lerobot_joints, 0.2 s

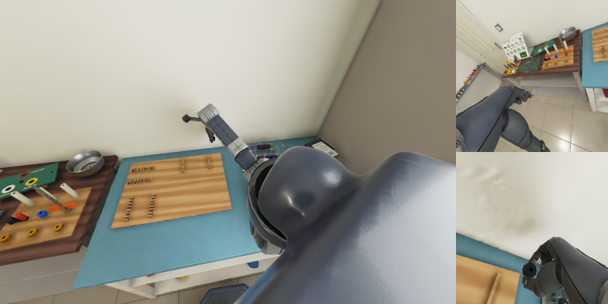R joints 54 52 -43 67 9 -79 41, 559 -539 148, 0 0 -100, 56 -83 0, 13, tips 15 27 124, 16 67 125, 7 45 63, -10 42 56, -22 42 51. L joints 93 76 -44 115 85 -101 13, 354 394 374, 0 0 -100, -100 0 0, 96, tips 15 12 123, 21 -106 124, 4 -106 125, -13 -107 122, -28 -104 102. Torso joints 578. Base. Head -52 44. Camera 83 -65 693, 44 -57 -70, -79 -62 0
{"right_j1.pos": 53.8, "right_j2.pos": 52.0, "right_j3.pos": -42.7, "right_j4.pos": 67.2, "right_j5.pos": 9.3, "right_j6.pos": -79.0, "right_j7.pos": 41.5, "right_grip.pos": 14, "right_thumb_x.pos": 15.2, "right_thumb_y.pos": 27.4, "right_thumb_z.pos": 124.3, "right_index_x.pos": 15.9, "right_index_y.pos": 67.0, "right_index_z.pos": 124.8, "right_middle_x.pos": 6.5, "right_middle_y.pos": 44.7, "right_middle_z.pos": 63.1, "right_ring_x.pos": -10.4, "right_ring_y.pos": 42.5, "right_ring_z.pos": 56.2, "right_little_x.pos": -21.8, "right_little_y.pos": 41.8, "right_little_z.pos": 51.0, "left_j1.pos": 93.0, "left_j2.pos": 76.4, "left_j3.pos": -44.1, "left_j4.pos": 115.2, "left_j5.pos": 85.4, "left_j6.pos": -101.5, "left_j7.pos": 13.5, "left_grip.pos": 100, "left_thumb_x.pos": 15.1, "left_thumb_y.pos": 12.1, "left_thumb_z.pos": 123.1, "left_index_x.pos": 21.1, "left_index_y.pos": -105.7, "left_index_z.pos": 124.2, "left_middle_x.pos": 4.0, "left_middle_y.pos": -106.2, "left_middle_z.pos": 125.3, "left_ring_x.pos": -12.5, "left_ring_y.pos": -106.9, "left_ring_z.pos": 121.6, "left_little_x.pos": -28.1, "left_little_y.pos": -104.4, "left_little_z.pos": 102.2, "t1.pos": 577.8, "forward.pos": 0.0, "left.pos": 0.0, "turn_left.pos": 0.0, "pan.pos": -51.9, "tilt.pos": 44.0}

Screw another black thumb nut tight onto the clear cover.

{"right_j1.pos": 62.0, "right_j2.pos": 49.8, "right_j3.pos": -43.1, "right_j4.pos": 71.3, "right_j5.pos": 12.5, "right_j6.pos": -77.8, "right_j7.pos": 34.2, "right_grip.pos": 0, "right_thumb_x.pos": 16.3, "right_thumb_y.pos": 38.1, "right_thumb_z.pos": 121.9, "right_index_x.pos": 17.0, "right_index_y.pos": 57.5, "right_index_z.pos": 122.3, "right_middle_x.pos": 6.6, "right_middle_y.pos": 44.8, "right_middle_z.pos": 63.0, "right_ring_x.pos": -10.1, "right_ring_y.pos": 42.3, "right_ring_z.pos": 56.3, "right_little_x.pos": -21.1, "right_little_y.pos": 41.0, "right_little_z.pos": 51.6, "left_j1.pos": 93.0, "left_j2.pos": 76.5, "left_j3.pos": -44.0, "left_j4.pos": 115.2, "left_j5.pos": 85.4, "left_j6.pos": -101.5, "left_j7.pos": 13.5, "left_grip.pos": 100, "left_thumb_x.pos": 15.1, "left_thumb_y.pos": 12.1, "left_thumb_z.pos": 123.1, "left_index_x.pos": 21.1, "left_index_y.pos": -105.7, "left_index_z.pos": 124.2, "left_middle_x.pos": 4.0, "left_middle_y.pos": -106.2, "left_middle_z.pos": 125.3, "left_ring_x.pos": -12.5, "left_ring_y.pos": -106.9, "left_ring_z.pos": 121.6, "left_little_x.pos": -28.1, "left_little_y.pos": -104.4, "left_little_z.pos": 102.2, "t1.pos": 577.6, "forward.pos": 0.1, "left.pos": 0.0, "turn_left.pos": 0.0, "pan.pos": -51.9, "tilt.pos": 44.0}
